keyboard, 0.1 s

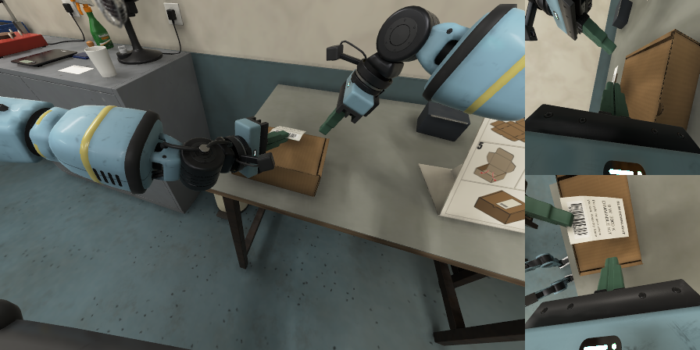R 152 265 405, -37 91 17, 34 -3 94, 0. L 46 272 378, 73 19 66, -7 98 -20, 0. Base. Head 8 47. Camera 1218, 0 73 68, 100 0 0

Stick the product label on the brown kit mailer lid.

R> a9 f4 w3 L> a1 f8 s2 x1
